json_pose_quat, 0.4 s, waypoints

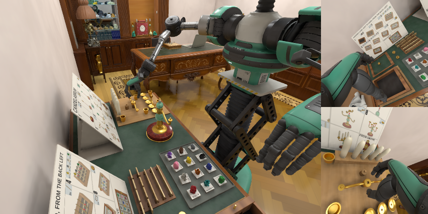R 523 -340 97, -1 0 -100, 81 -58 -1, 41, tips 15 19 124, 24 75 125, 6 75 125, -10 40 66, -21 39 60. L 395 429 315, 0 1 -100, -100 0 0, 96, tips 15 12 123, 21 -106 124, 4 -106 125, -13 -107 122, -28 -104 102. Base. Camera 734 544 579, -34 -77 -53, -91 41 0
{"right": {"position": [0.523, -0.340, 0.097], "rotation": [0.002, -0.889, -0.458, 0.006], "gripper": 0.041, "thumb": [0.015, 0.019, 0.124], "index": [0.024, 0.075, 0.125], "middle": [0.006, 0.075, 0.125], "ring": [-0.010, 0.040, 0.066], "little": [-0.021, 0.039, 0.060]}, "left": {"position": [0.395, 0.429, 0.315], "rotation": [0.002, -0.707, 0.708, 0.003], "gripper": 0.096, "thumb": [0.015, 0.012, 0.123], "index": [0.021, -0.106, 0.124], "middle": [0.004, -0.106, 0.125], "ring": [-0.013, -0.107, 0.122], "little": [-0.028, -0.104, 0.102]}, "base": [0.000, 0.000, 0.000]}

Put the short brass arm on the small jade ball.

{"right": {"position": [0.528, -0.345, 0.092], "rotation": [-0.001, -0.888, -0.459, 0.005], "little": [-0.021, 0.039, 0.059]}, "left": {"position": [0.395, 0.430, 0.315]}}
